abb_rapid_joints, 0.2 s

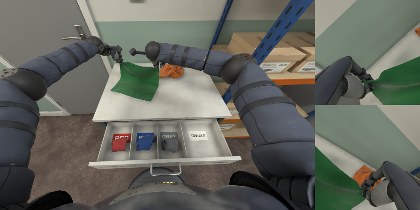R joints 92 14 -93 74 -138 76 -99, 716 -52 940, 23 -7 -97, 94 -23 24, 0, tips 13 37 124, 22 51 126, 7 51 126, -13 47 121, -28 49 109. L joints 92 25 -96 50 82 -37 16, 807 182 934, 24 -7 -97, -94 25 -25, 0, tips 16 -38 125, 22 -52 126, 7 -48 126, -12 -47 122, -28 -49 110. Torso joints 605. Base. Head -5 52. Camera 125 -7 1310, 61 -5 -79, -9 -100 0
T_ROB_R: MoveAbsJ [91.9,14.1,-93.3,73.7,-137.7,76.3,-99.2], vmax, fine, tool0;
T_ROB_R: g_MoveTo 0.0;
T_ROB_R: Set_thumb [13.5,36.6,124.1];
T_ROB_R: Set_index [21.8,50.6,125.8];
T_ROB_R: Set_middle [7.2,50.9,125.8];
T_ROB_R: Set_ring [-13.0,47.3,121.4];
T_ROB_R: Set_little [-27.9,49.2,109.0];
T_ROB_L: MoveAbsJ [91.6,25.1,-95.9,50.0,82.1,-36.7,16.5], vmax, fine, tool0;
T_ROB_L: g_MoveTo 0.0;
T_ROB_L: Set_thumb [15.6,-38.1,125.2];
T_ROB_L: Set_index [21.8,-51.7,126.1];
T_ROB_L: Set_middle [6.5,-48.3,126.0];
T_ROB_L: Set_ring [-12.5,-46.5,121.9];
T_ROB_L: Set_little [-27.7,-48.9,109.5];
Set_torso [605.4];
Set_base [0.0,0.0,0.0];
Set_head [-5.0,52.0];

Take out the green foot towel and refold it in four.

T_ROB_R: MoveAbsJ [92.7,12.7,-93.8,74.3,-139.5,80.4,-95.2], vmax, fine, tool0;
T_ROB_R: Set_thumb [20.1,72.1,105.7];
T_ROB_R: Set_index [18.3,27.7,114.7];
T_ROB_R: Set_middle [4.9,40.4,119.9];
T_ROB_R: Set_ring [-13.0,47.2,121.4];
T_ROB_R: Set_little [-27.8,49.1,109.0];
T_ROB_L: MoveAbsJ [91.4,26.0,-93.6,49.9,84.6,-35.7,10.3], vmax, fine, tool0;
T_ROB_L: Set_thumb [19.8,-76.9,104.7];
T_ROB_L: Set_index [18.4,-28.5,115.0];
T_ROB_L: Set_middle [4.6,-37.8,120.1];
T_ROB_L: Set_ring [-12.5,-46.4,121.9];
Set_head [-4.9,52.0];
